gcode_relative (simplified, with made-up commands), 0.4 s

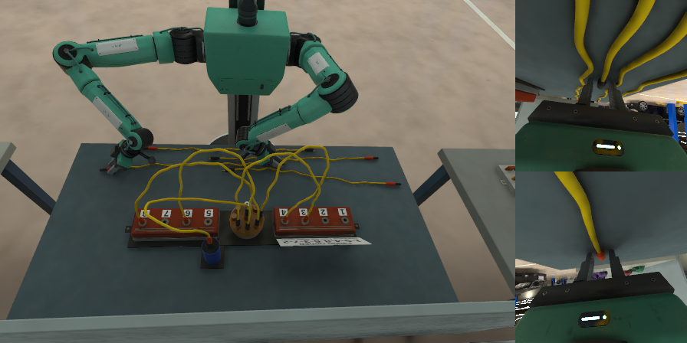R 466 -534 16, 12 -70 -70, 99 16 1, 28. L 430 142 16, -1 70 -71, -100 -1 0, 28. Base. Camera 1135 -39 945, -58 8 -81, 4 100 7

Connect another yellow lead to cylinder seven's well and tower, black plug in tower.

T1 G91 G1 X0.0 Y0.0 Z0.0 A0.0 B0.0 C0.0 S0.3
T2 G91 G1 X-0.9 Y0.8 Z-0.4 A-0.3 B-0.1 C0.0 S0.5
